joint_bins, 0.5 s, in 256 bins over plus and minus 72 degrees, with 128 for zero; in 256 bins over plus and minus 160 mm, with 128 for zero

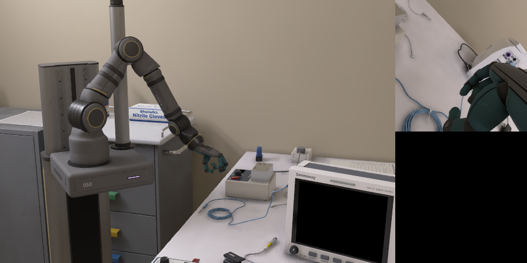R joints -107 33 -25 126 73 -24 -25, 204 410 141, 15 11 -98, 79 58 19, 12, tips 14 21 90, 15 56 91, 5 36 62. Torso joints 595. Camera 1774 -449 739, -87 43 -24, 45 89 -1

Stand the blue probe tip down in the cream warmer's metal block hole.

133 140 143 120 152 129 99 31 128 129 128 128 127 129 129 128 128 128
